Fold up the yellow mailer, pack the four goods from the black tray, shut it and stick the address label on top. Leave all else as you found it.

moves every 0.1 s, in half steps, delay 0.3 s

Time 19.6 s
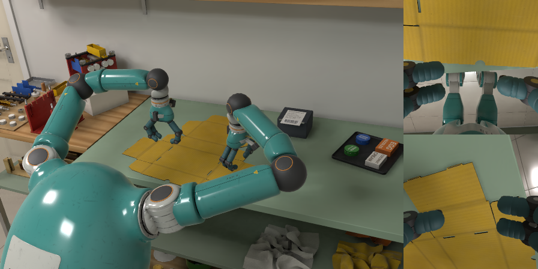C530 R517712569501598518432514428046t500468630i512531630m488531630e543667490 L456704598500600500586500450046t500532630i512469631m488469631e385656620

R493506509498484488500e494486515
R495504507498488490500e496488511
R497502507499492494500
R499500504499496496500
R500500500500498498500
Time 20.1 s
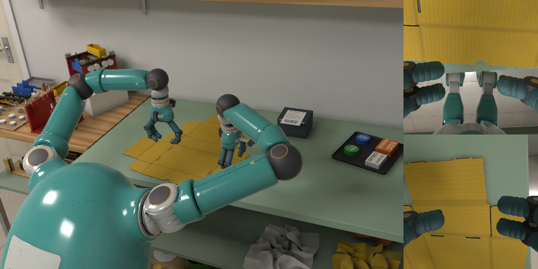C530 R515714572510598517448520417046t500468630i512531630m488531630e541663495 L456704598500600500586500450046t500532630i512469631m488469631e385656620

R500500500
hold
hold
L486504512500484498500
L470508527501466496500
L457510537503454493500
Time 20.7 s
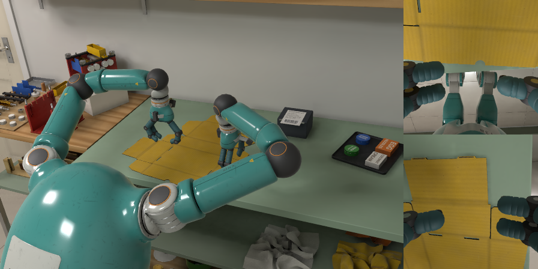C530 R515714573511598517450520416046t500468630i512531630m488531630e541663496 L456704598500600500586500450046t500532630i512469631m488469631e385656620

L450510540503448491500
L448512543501444492500
L448512544501442492500
L450512544503444491500e431500499
L450510544503444493500
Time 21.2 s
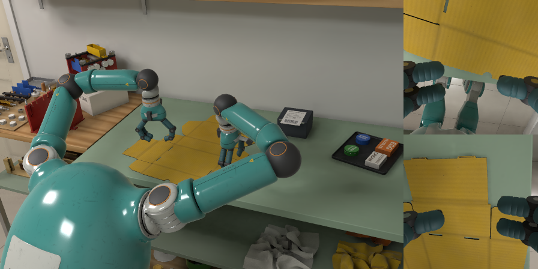C530 R515714573511598517450520416046t500468630i512531630m488531630e541663496 L446706606506600502599495484046t500532630i512469631m488469631e369657623

L450510542503444493500
L450512542501444494500
L450512544501444492500
L450512542503444491500
L448512543503444493500
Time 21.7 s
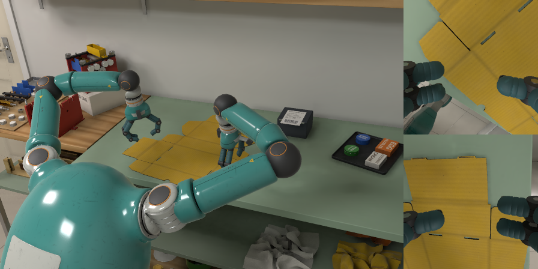C530 R515714573511598517450520416046t500468630i512531630m488531630e541663496 L432709618510599508593488536046t500532630i512469631m488469631e351659622

L450512542503446493500e449502484
L457510537503452493500e459504486
L466506530501460494500e468506489
L480506517499476496500
L493502507
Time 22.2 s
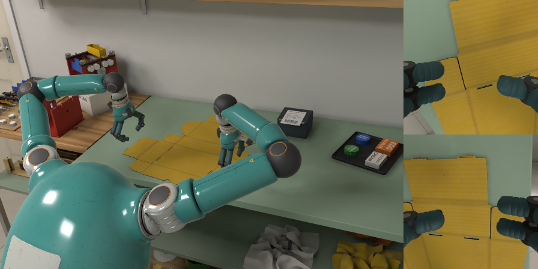C530 R515714573511598517450521416046t500468630i512531630m488531630e541663496 L419713630511598516562481576046t500532630i512469631m488469631e337661619

hold
hold
R500522502 L502520500
R503544504 L504544501500500502500
R505564505502500500500e506514499 L505566503
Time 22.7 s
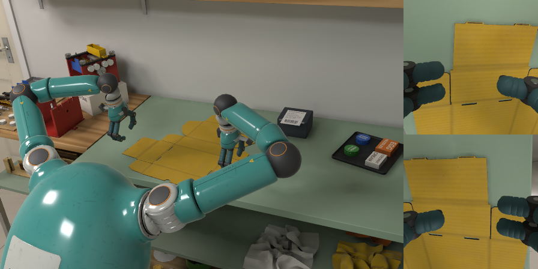C530 R515714573511598517450520416046t500468630i512531630m488531630e541663496 L415714633511598517549479585046t500532630i512469631m488469631e334662618

R505574505e506514499 L505576505
R503572506 L505572503502502500500
R503564508 L503562504
R503548506 L503548504500500500500
R502534502 L503534504
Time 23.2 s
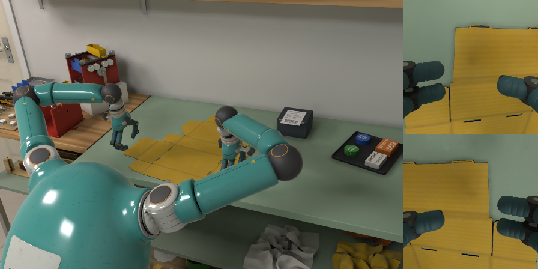C530 R516728574511598518450521416046t500468630i512531630m488531630e543667497 L416728634510598518550480584046t500532630i512469631m488469631e336667620

R500518500 L500516502
R500506500
L500508502
Ri500502502m500502502 Li500498501m500498501
R503504504 L501506504
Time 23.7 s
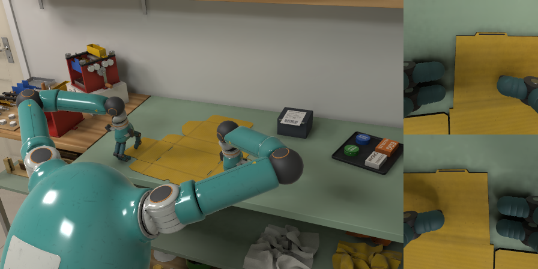C530 R516737575511598518450521416045t500468630i512530629m488530629e543669498 L416737634510598518550479584045t500532630i512470630m488470630e337669622

R508504515 L508506515m500498502
R516504528i500502502m500502502 L517504530m500498502
R522506537 L522504537i500498502m500498502
R521504533 L519502533
R508500511 L506498513
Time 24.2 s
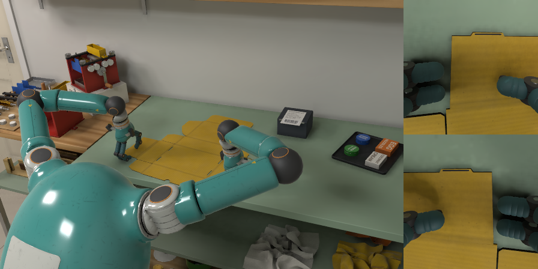C530 R518737577511598518450521416046t500468630i512531630m488531630e543670500 L418737637510598517550480584046t500532629i512469630m488469630e339669622

R495494491 L495492493
R489476481 L487476482i500500501
R489460481 L489460481i500501500m500501500
R494458485i500499499m500499499 L492458485i500501499m500501499e492478489
R496466490 L495466491i500501499
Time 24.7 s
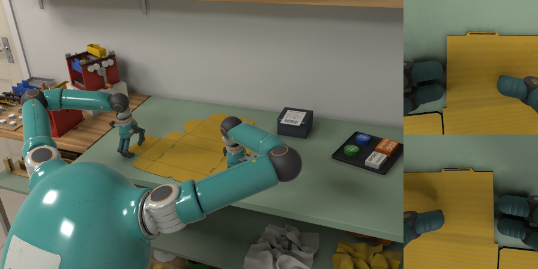C530 R519735579511598518450521416047t500468630i512532632m488532632e543669501 L419734639510598518550480584047t500532629i512467632m488467631e339669622

R497480496 L497482496
L500494500
hold
hold
R476498502e496490511 L523500506497494494500t500503503i500495506m500495506
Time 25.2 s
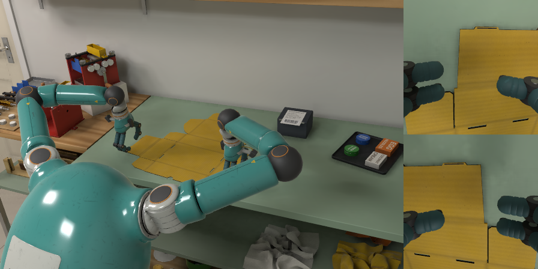C530 R518727577511598518450521416046t500468630i512531631m488531631e543667498 L417727637510598518550479584046t500532630i512469631m488469631e337666621

R448496506502500500500e492484526 L549498513492488487500t500507510i500491514m500491514
R421494510 L570498519489482479500t500520515i500484514m500484514
R405492513504500497500 L585498525486478476500t500526513i500476510m500476510
R397492514 L591498526486476474500t500522507
R397490514504498497500e467476574 L591498526486476474500i500487501m500487501
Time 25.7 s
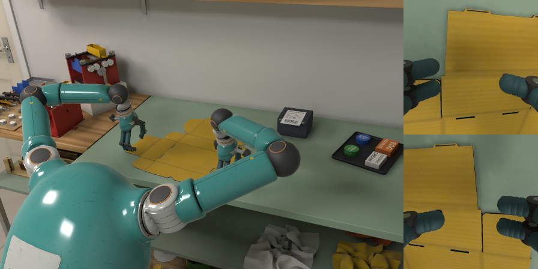C530 R508727578511597519450522416046t500468630i512531631m488531631e541665504 L427727639517597514541480589064t500540639i512459643m488459642e343666623

R397490512504498499500e457472575 L591498524486476474500m500495500
R397494512504500499500 L591496524486476474500
R405506517504500499500 L591496526488476474500
R420522521 L591498526486476474500
R449542522 L591498524486476474500
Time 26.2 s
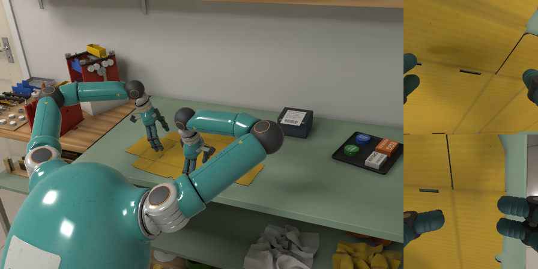C530 R480724582513596523451526417046t500468630i512531631m488531631e531659524 L452726646537593507515486598105t500561646i512440647m488439647e357670627

R473556518500500500500 L591498524488476474500
R492552513 L591500524488476474500e555518502
R499538506 L589500525486476474500
R500520502 L578514522488480478500
L561534517491484483500
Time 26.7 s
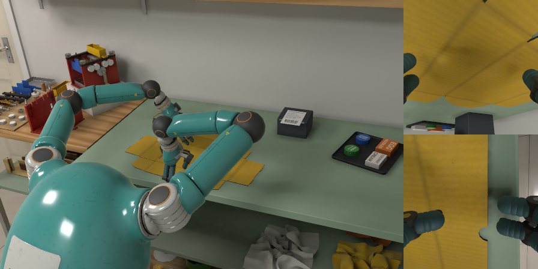C530 R467735587514596523451527417046t500468630i512531631m488531631e523663539 L477726653556582507491498600105t500562646i512439647m488439647e372676629

L536542511494490489500
Ri500503502m500503502 L511542504
L500526502
hold
Ri500504503m500504503 L498514500498500502500
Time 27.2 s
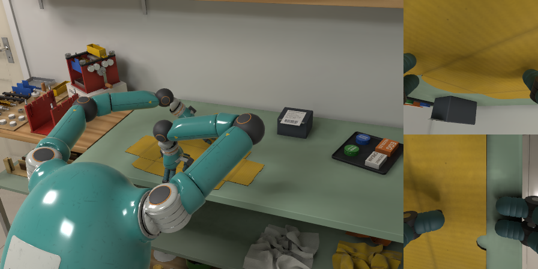C530 R467737587513596523451527417045t500468630i512529629m488529629e524664539 L491732657566574509479507598105t500562646i512439647m488439647e382684628

hold
Rm500505503
Ri500505503
R502508502m500505503
R505508509 L498516502
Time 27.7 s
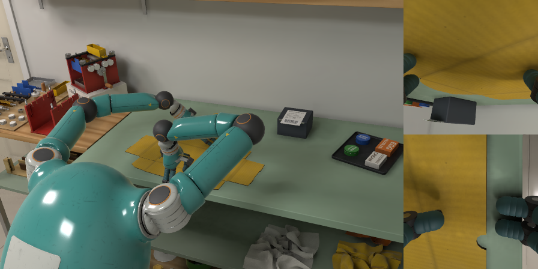C530 R467736587513596523451527417045t500468630i512530630m488530630e524664539 L491733657566574510479505598106t500562646i512439647m488439647e381684628

R510506515i500505503m500505503 L498518502
R513508520i500504503m500504503e500500500
R516508522m500503502e500500500
Ri500502502m500502502e502502500
R509508507i500501501m500501501
R507500505504500497500i500500501m500500501
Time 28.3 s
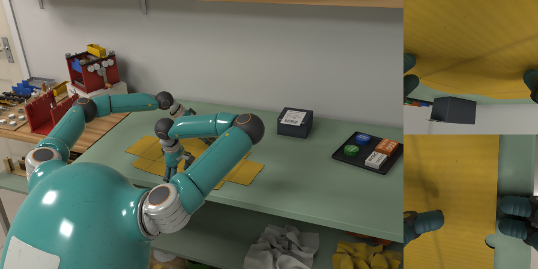C530 R468736590513596523451527417049t500468630i512533632m488533632e524664539 L491733657567574510479505598106t500562646i512439647m488439647e381684628

R507488505i500499501m500499501
R507476505i500498500m500498500
R505464505500500500500i500497499m500497499
R505458509494500503500i500496499m500496499 L496518501
R506456511491500505500i500495499m500495499
